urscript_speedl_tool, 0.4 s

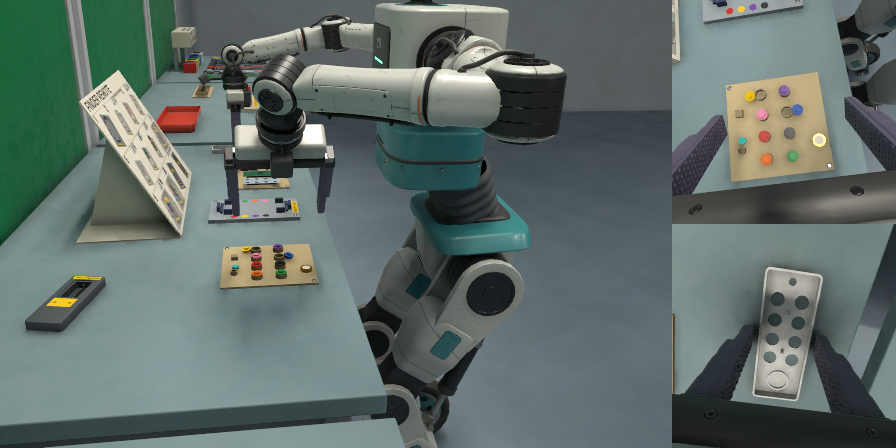R -286 434 1707, 0 100 0, -19 0 98, 66. L -89 333 917, -8 84 54, 99 0 14, 128. Base. Camera 1252, 1 37 93, 100 -2 0

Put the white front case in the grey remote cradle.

speedl(in_tool([0.001, -0.001, 0.002, 0.00, 0.00, 0.00]), a=5) # right
rq_move(154) # right
speedl(in_tool([0.000, 0.000, 0.000, 0.00, 0.00, 0.00]), a=5) # left
rq_move(0) # left
set_base([0.000, 0.000, 0.000])
